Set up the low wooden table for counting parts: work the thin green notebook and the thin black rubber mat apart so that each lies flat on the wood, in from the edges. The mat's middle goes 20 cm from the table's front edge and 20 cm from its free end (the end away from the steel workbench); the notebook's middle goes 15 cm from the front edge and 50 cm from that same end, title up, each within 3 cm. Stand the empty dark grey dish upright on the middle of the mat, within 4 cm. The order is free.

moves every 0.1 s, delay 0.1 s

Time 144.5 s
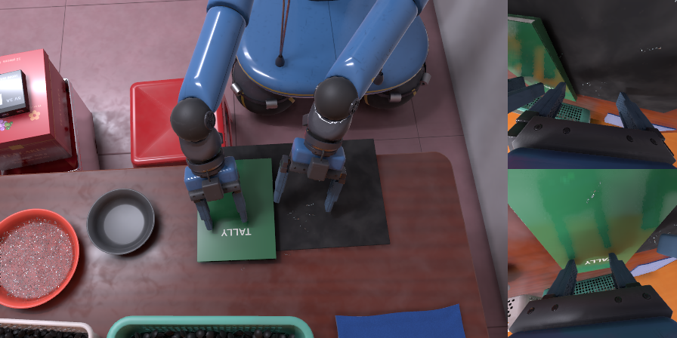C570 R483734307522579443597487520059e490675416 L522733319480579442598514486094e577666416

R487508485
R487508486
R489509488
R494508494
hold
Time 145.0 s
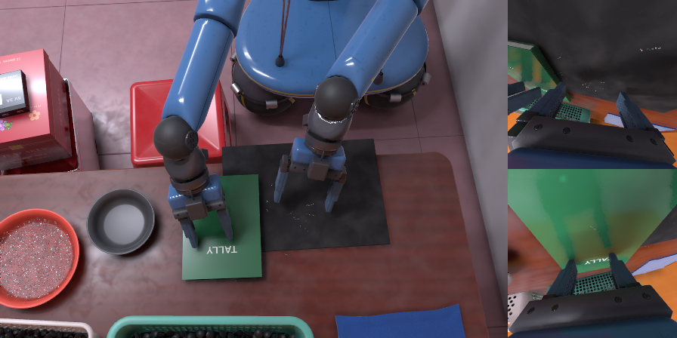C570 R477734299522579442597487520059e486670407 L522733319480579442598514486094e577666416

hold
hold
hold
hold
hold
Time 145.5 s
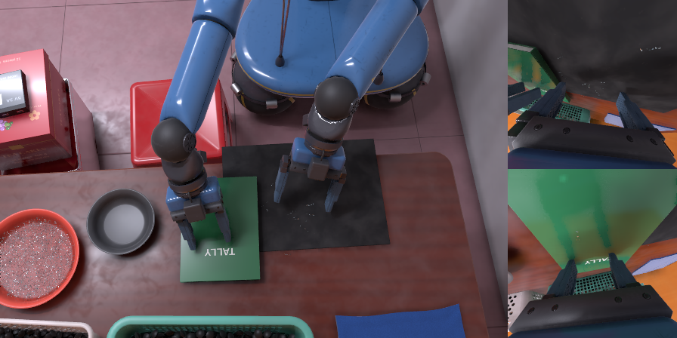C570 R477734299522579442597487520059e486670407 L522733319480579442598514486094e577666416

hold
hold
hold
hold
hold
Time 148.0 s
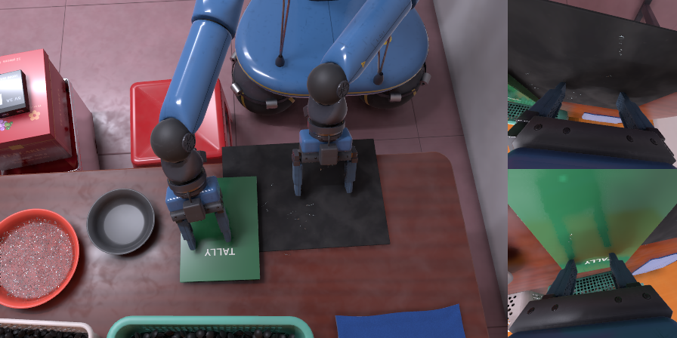C570 R477734299522579443597487520060e486670407 L533738327504579439600500506094e578671423

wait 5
L502508500
L505509500
L512510499
L519510499
L526511499
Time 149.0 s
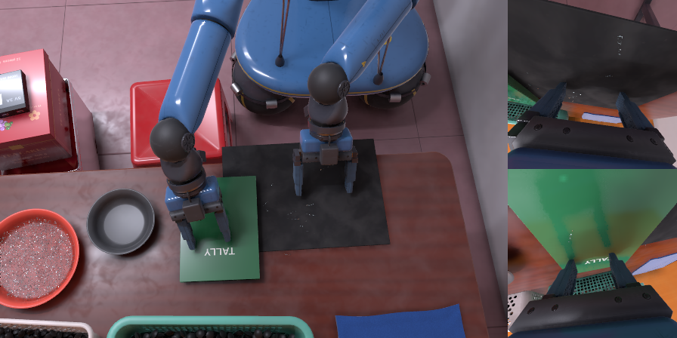C570 R476734300523579443597487520060e486670407 L535738327504579439600500506093e580672424

L529512500
L532512501
L533513501
L533513501
L533513501
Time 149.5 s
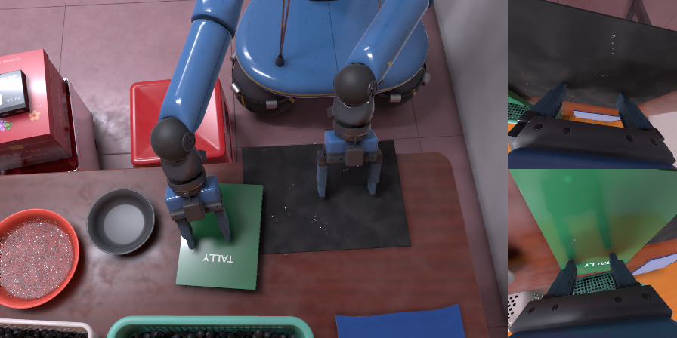C570 R477734300522579443597487519060e486670407 L548738326503579438600500505093e588677429

R500504500 L531513499
L529513497
L526512492
L523512488502498500500
L518512483502498500500
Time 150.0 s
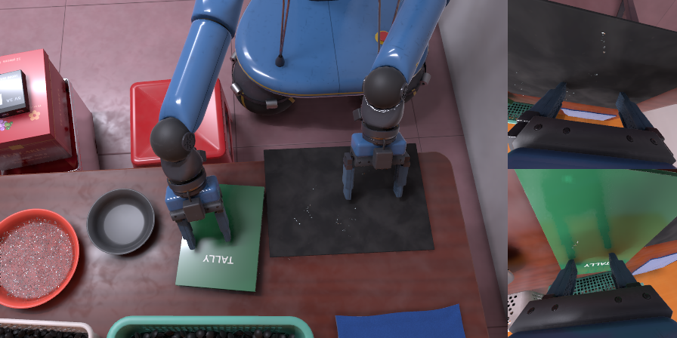C570 R476733300522579442597487519060e486670407 L560738324503579438600500505093e593678430

L515512478502498500500
L513513474501497500500
R501503498 L511512472
L510512472501498500500
L510512472501498500500
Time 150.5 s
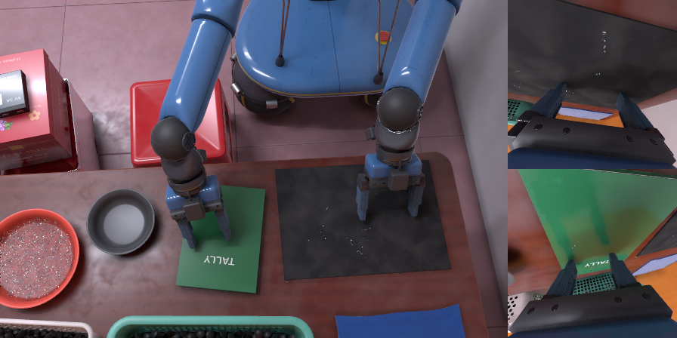C570 R477734300522579443597487519060e486670407 L566738311505579439600500509093e591671417

L510512472501498500500
L510512474501498500500
L508512483
hold
hold
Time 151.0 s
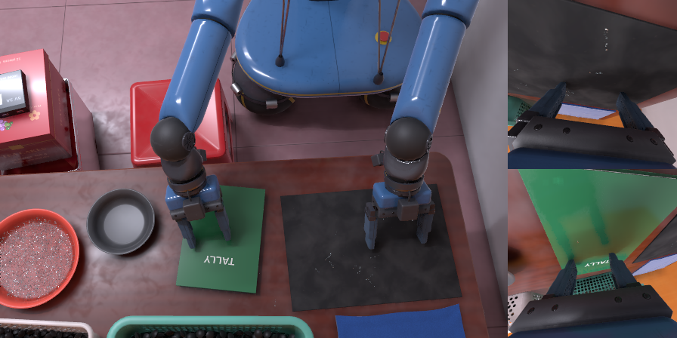C570 R477734300522579443597486519060e486670407 L568738300507580440599500511093e588660404

hold
hold
hold
hold
hold
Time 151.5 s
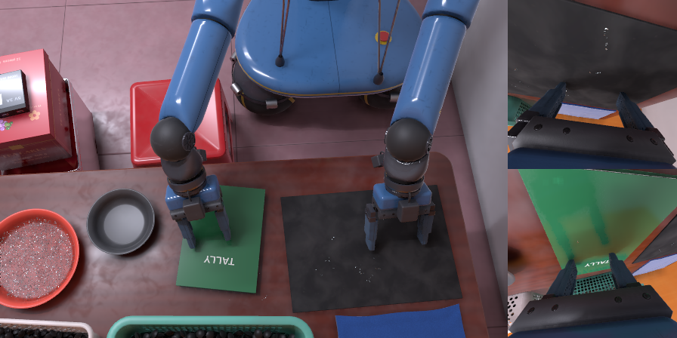C570 R477734300522579443597486519060e486670407 L568738300507580440599500511093e588661404

L504512500
hold
hold
hold
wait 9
R500494500 L503506500
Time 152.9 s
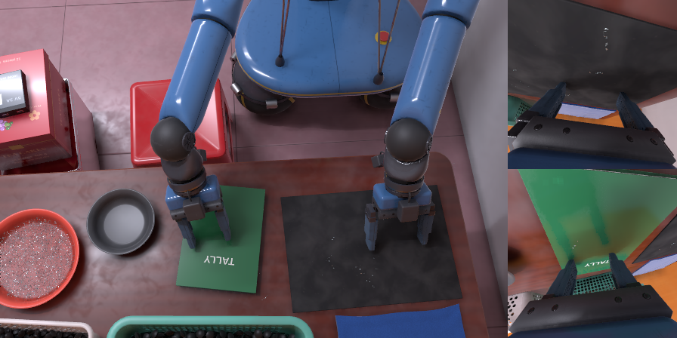C570 R477734300522579443597486519060e486670407 L568738299507579440599500511093e588661404

R500484502 L503499500
R499475505 L502493500
R498472508500501499497 L501487500
R494479509500506496500 L501485502
R491488509500511493500 L502487504
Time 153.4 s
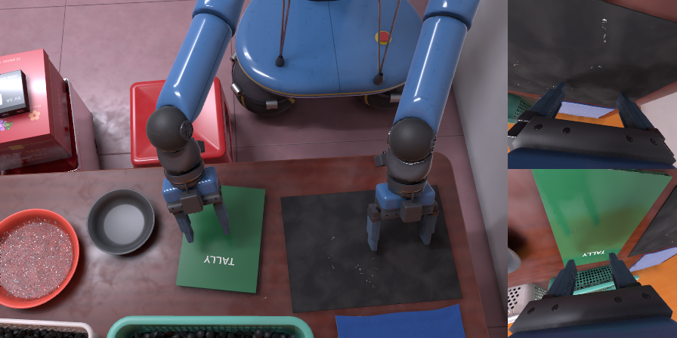C570 R476724303523579443597485517060e487673413 L569734299507580440599500512094e590664407

R490496509500514492500 L504488505
R489499509500516491495 L506490507
R488501510500516491500 L508491510
R488501509499516491497 L509492512
R488501510499516491500 L511493514
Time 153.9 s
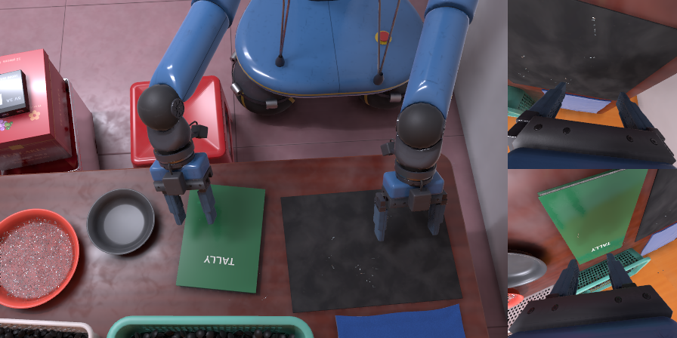C570 R470722308518576437594469490049e487677421 L572728304507580440599500511094e593670415

R488501510500516491500 L513494515
R488501509500516491500 L514495516
R488501509500515491495 L515495517
R487501510500515491500 L515495517
R487501510500516490497 L515495516
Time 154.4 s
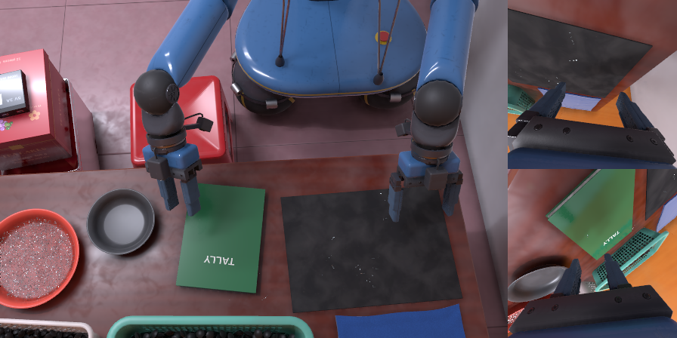C570 R463722313511573432580453463044e488680427 L579725313507580440599500511094e598677426

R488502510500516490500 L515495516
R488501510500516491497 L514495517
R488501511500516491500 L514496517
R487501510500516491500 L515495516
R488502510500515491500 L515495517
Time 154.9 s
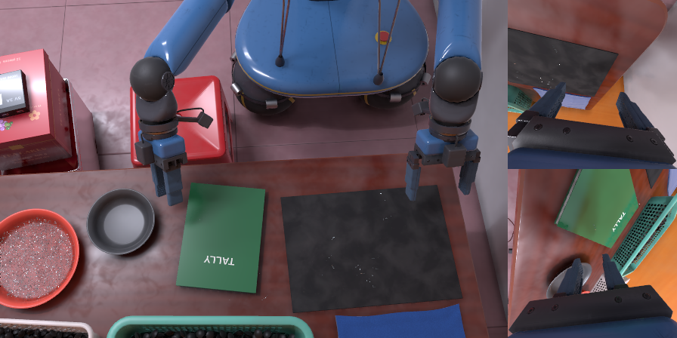C570 R456723319503572430555440441038e489682432 L588722322507580440599500511094e603681436

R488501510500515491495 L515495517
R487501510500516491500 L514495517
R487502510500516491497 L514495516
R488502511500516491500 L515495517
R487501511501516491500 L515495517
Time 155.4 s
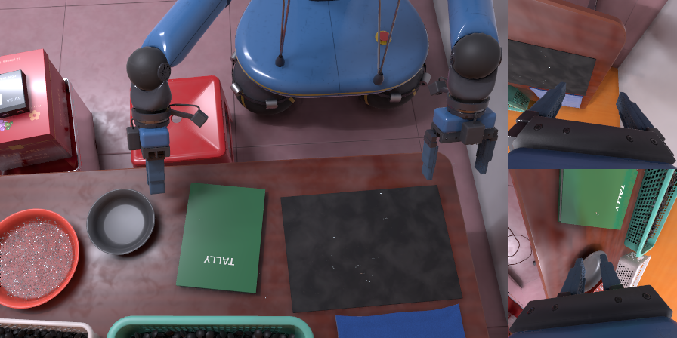C570 R449724324496572430527434430030e490683435 L595719331507580440599500511094e605684443

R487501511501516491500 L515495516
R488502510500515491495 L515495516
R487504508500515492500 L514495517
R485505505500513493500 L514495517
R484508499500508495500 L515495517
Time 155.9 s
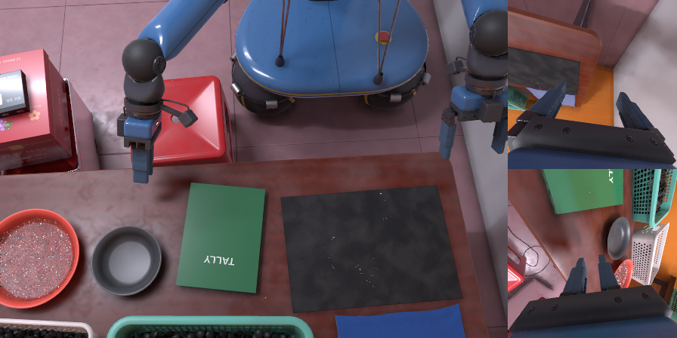C570 R441726330487574434490433427025e490683437 L604716341507580440599500511094e608686455

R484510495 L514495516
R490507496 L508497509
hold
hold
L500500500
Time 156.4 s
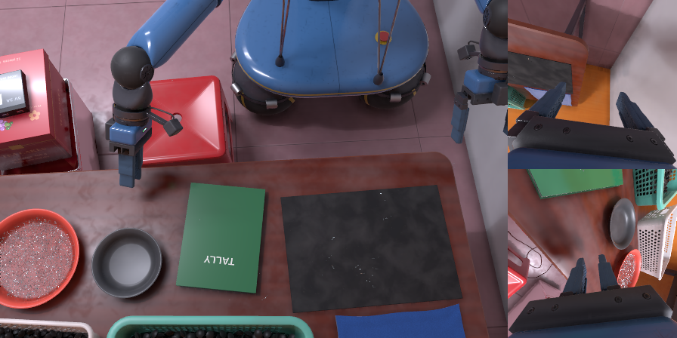C570 R436729329486574434485433427025e487682435 L609714346507580440599500511094e609686459

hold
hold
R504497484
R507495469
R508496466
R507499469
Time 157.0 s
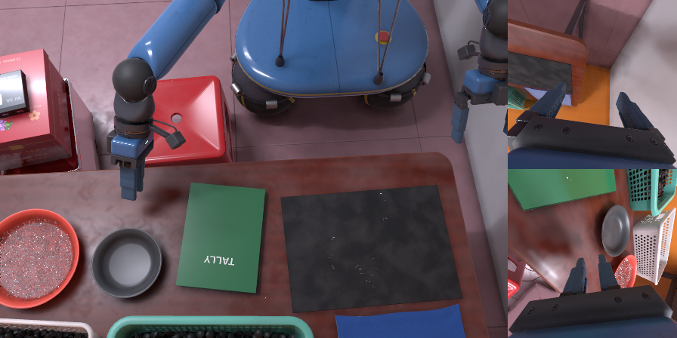C570 R438728318486574434485433427025e485679427 L609714346507580440599500512094e609686459

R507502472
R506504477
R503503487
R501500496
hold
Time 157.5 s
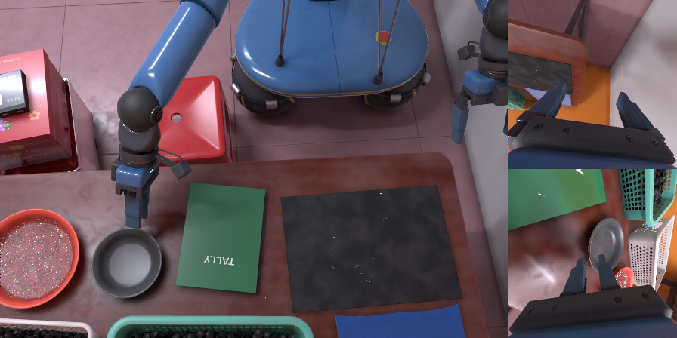C570 R441729308486574435485433427025e483675418 L609714346507580440599500512094e609686459

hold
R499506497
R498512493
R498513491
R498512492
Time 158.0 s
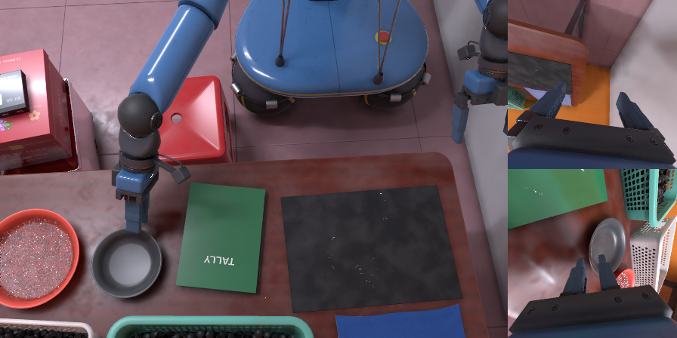C570 R440733306486574434485433427025e482673415 L609714346507580440599500512094e609686459

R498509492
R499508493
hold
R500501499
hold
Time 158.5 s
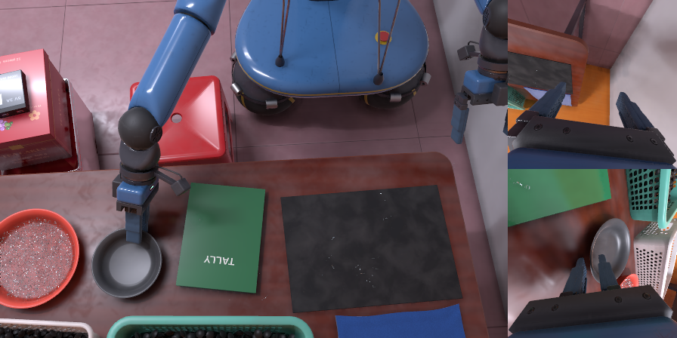C570 R440737303486574434485433427025e480670411 L609714346507580440599500512094e609686459

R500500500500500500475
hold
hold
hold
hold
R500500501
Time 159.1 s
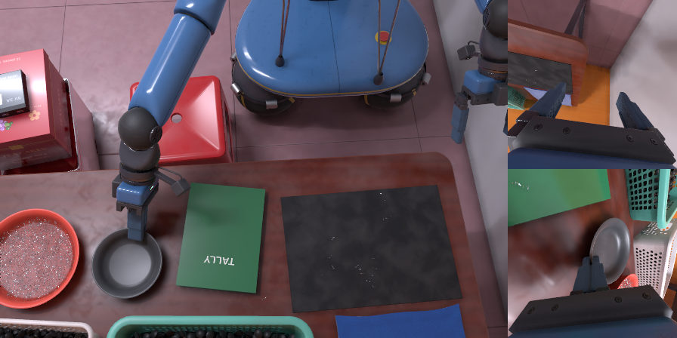C570 R440737302486574434485433428005e480670411 L609714346507580440599500512094e609686459

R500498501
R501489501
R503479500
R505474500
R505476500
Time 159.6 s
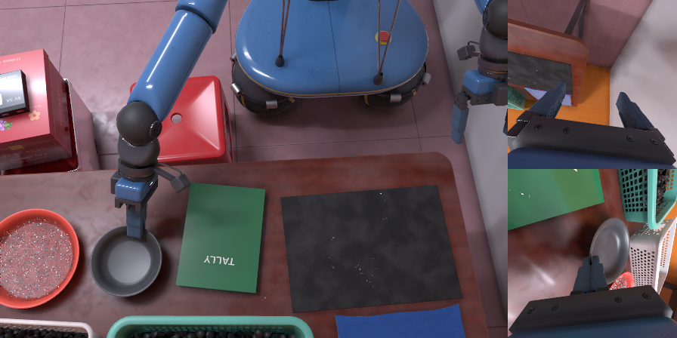C570 R441729303486574434485433427004e482672413 L609714346507580440599500512094e609686459

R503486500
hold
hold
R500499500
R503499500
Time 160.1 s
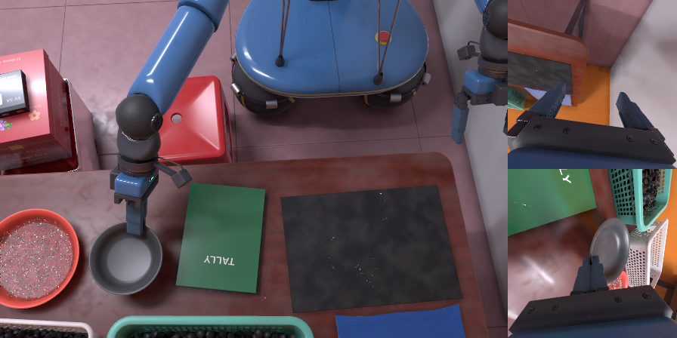C570 R442725303486574434485433427004e482673414 L609714346507580440599500512094e609686459

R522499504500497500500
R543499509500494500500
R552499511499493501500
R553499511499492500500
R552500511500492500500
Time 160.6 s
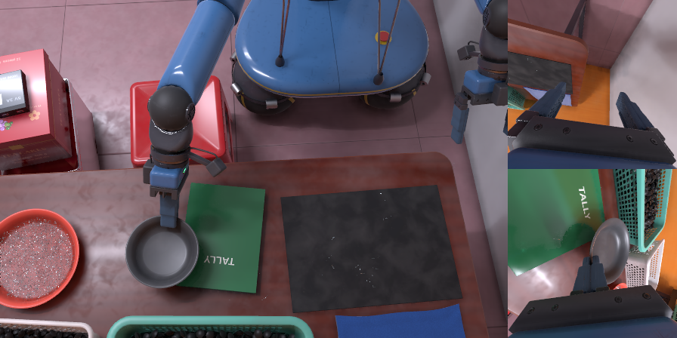C570 R463725307493574433493433427004e491679423 L609714346507580440599500512094e609686459

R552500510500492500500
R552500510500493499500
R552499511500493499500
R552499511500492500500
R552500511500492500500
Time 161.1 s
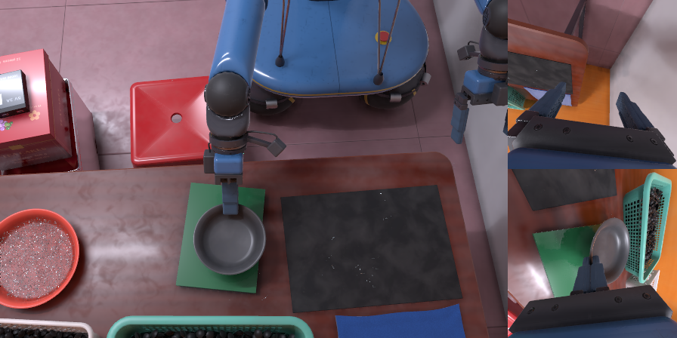C570 R493725314502574433503433426004e499683433 L609714346507580440599500512094e609686459

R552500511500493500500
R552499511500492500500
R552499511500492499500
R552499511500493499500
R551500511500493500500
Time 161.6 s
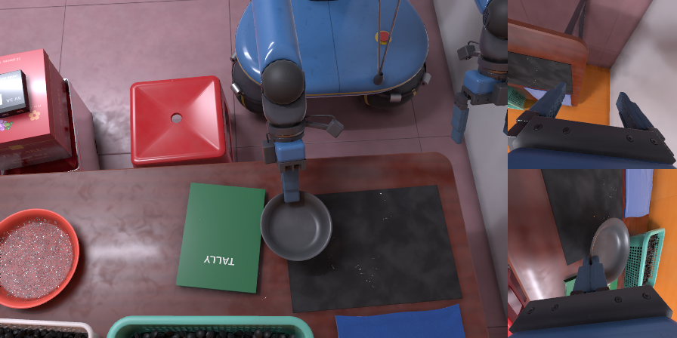C570 R519725319511574434513433427004e503684437 L609714346507580440599500512094e609686459

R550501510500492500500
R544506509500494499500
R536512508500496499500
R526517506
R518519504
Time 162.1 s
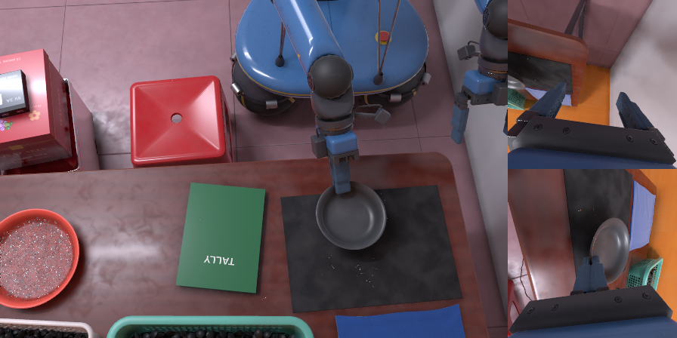C570 R544730324518574435520433429004e508684438 L609714346507580440599500512094e609686459

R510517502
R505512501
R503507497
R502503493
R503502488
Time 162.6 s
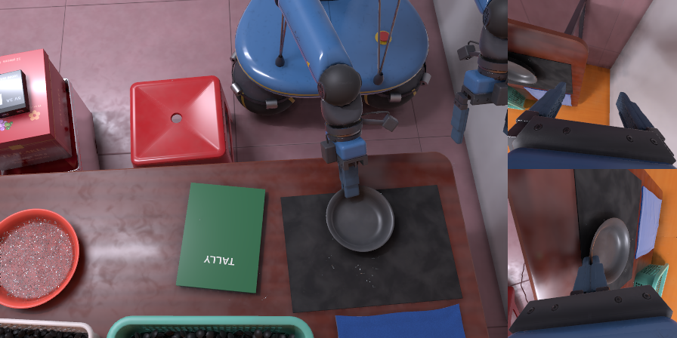C570 R547736324518574435520432429004e509684437 L609714346507580440599500512094e609686459

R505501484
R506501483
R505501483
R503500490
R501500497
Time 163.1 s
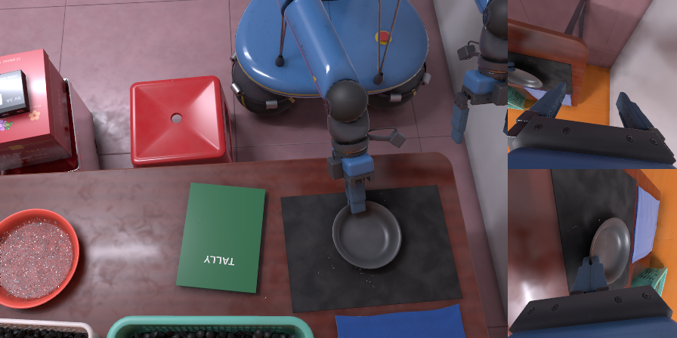C570 R550736315518574435520433429004e512681428 L609714346507580440599500512094e609686459

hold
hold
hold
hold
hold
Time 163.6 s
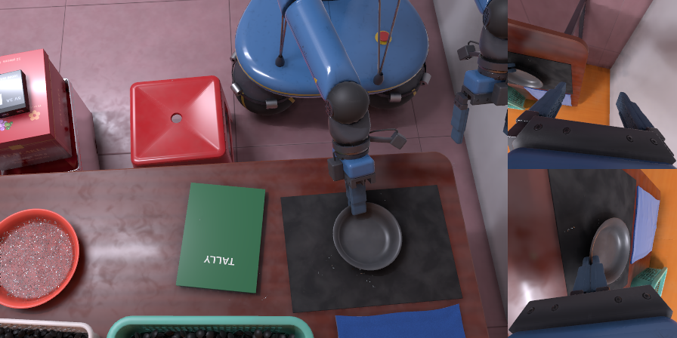C570 R550736315518574435520433429004e512681428 L609714346507580440599500512094e609686459

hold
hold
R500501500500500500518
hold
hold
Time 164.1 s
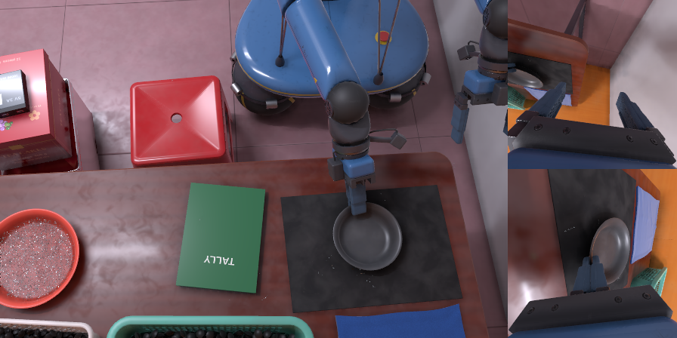C570 R550736316518574435520432429014e512681428 L609714346507580440599500512094e609686459

hold
R500498500
R498492505
R496485512
R494480518
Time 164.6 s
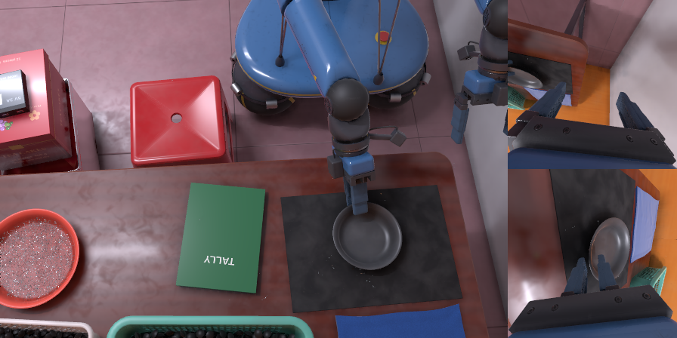C570 R549733318518574435520433429022e511682431 L609714346507580440599500512094e609686459

R492478521
R489475525
R486471529
R484469531
R484470530
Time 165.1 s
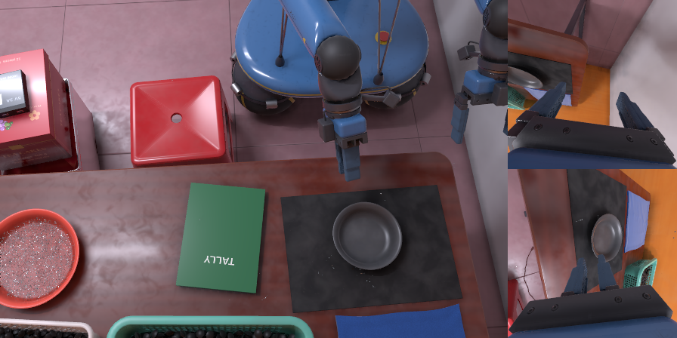C570 R543719331518574435520433429022e507685443 L609714346507580440599500511094e609686459

R490481519
R497494506
hold
hold
hold
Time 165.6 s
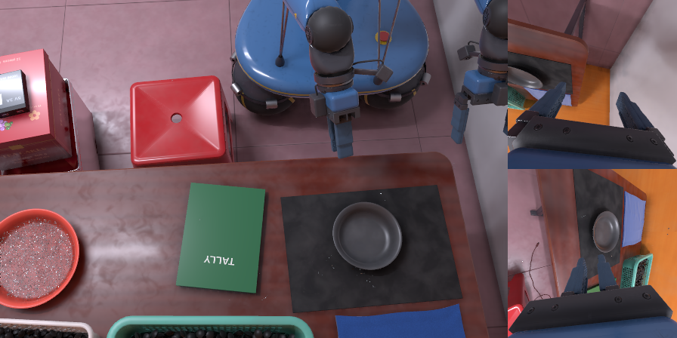C570 R540713338518574435520433429022e504686450 L609714346507580440599500512094e609686459

hold
hold
hold
hold
hold
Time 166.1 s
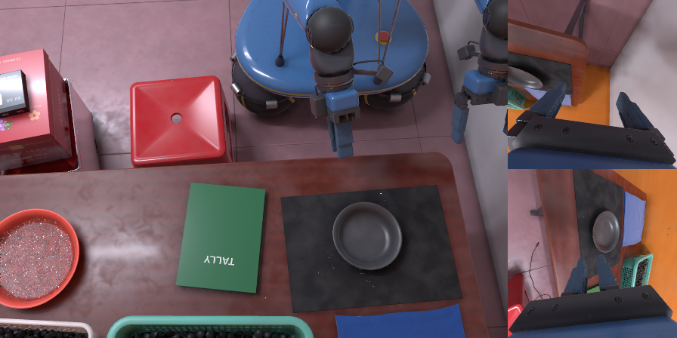C570 R540713338518574435520433429022e504686450 L609714346507580440599500512094e609686459

hold
hold
hold
hold
hold
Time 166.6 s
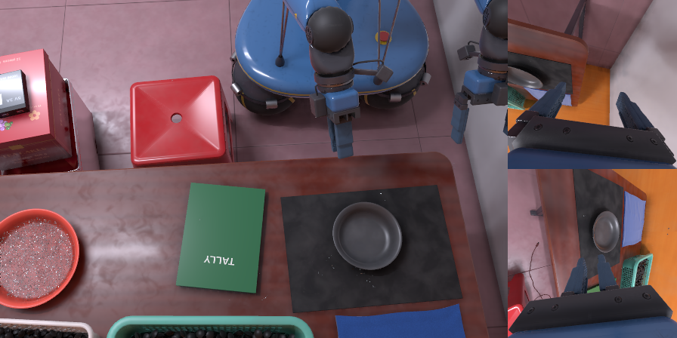C570 R540713338518574435520433429022e504686450 L609714346507580440599500512094e609686459

done
